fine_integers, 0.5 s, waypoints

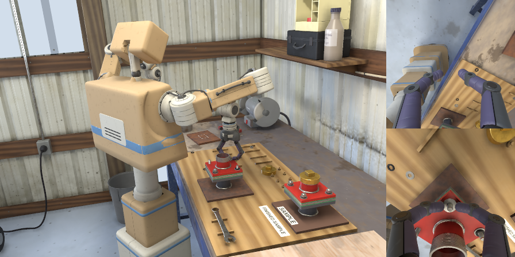R 326 -203 122, 0 0 -100, 25 -97 0, 17, tips 0 -19 130, 0 15 131. L 300 296 242, 0 0 -100, 100 0 0, 27, tips 0 22 146, 0 -21 147. Base. Camera -690 -1153 740, 61 72 -32, 75 -66 -7
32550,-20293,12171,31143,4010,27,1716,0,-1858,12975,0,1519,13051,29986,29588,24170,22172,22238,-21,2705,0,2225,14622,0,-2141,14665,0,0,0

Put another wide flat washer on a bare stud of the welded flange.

32590,-20305,11960,31146,4003,40,217,0,-1709,12876,0,1217,12948,29981,29592,24165,22172,22236,-26,2686,0,2191,14564,0,-2216,14644,1,6,2
